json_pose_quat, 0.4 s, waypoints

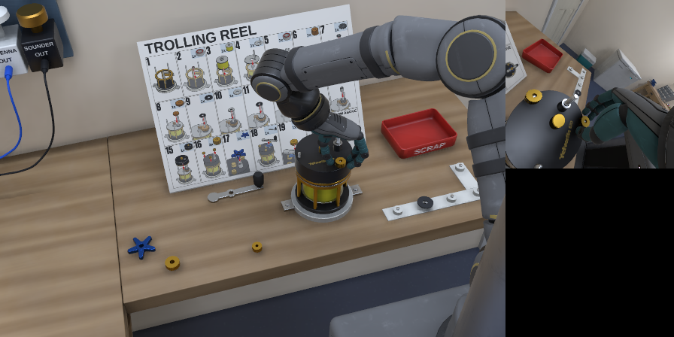R 447 75 962, 0 0 -100, -31 -95 0, 22, tips 13 22 104, 20 56 105, 5 57 106. Base. Camera -220 350 1658, 70 -13 -70, -23 -97 -6
{"arm": {"position": [0.447, 0.075, 0.962], "rotation": [0.000, -0.988, 0.157, 0.000], "gripper": 0.022, "thumb": [0.013, 0.022, 0.104], "index": [0.020, 0.056, 0.105], "middle": [0.005, 0.057, 0.106]}, "base": [0.000, 0.000, 0.000]}

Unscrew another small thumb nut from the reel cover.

{"arm": {"gripper": 0.012, "thumb": [0.013, 0.026, 0.104], "index": [0.020, 0.051, 0.105], "middle": [0.005, 0.051, 0.106]}}
